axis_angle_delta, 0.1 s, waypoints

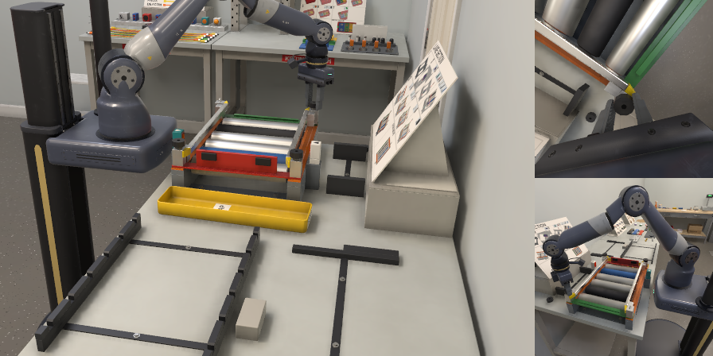R 566 289 141, 0 0 -100, -80 60 0, 32. Base. Camera 703 -1429 666, -15 90 -42, 98 17 3

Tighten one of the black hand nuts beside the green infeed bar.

position: 0.0 0.2 0.1; rotation: 0.00 0.01 -1.00 9.4; gripper: 0.0
base: 0.0 0.0 0.0
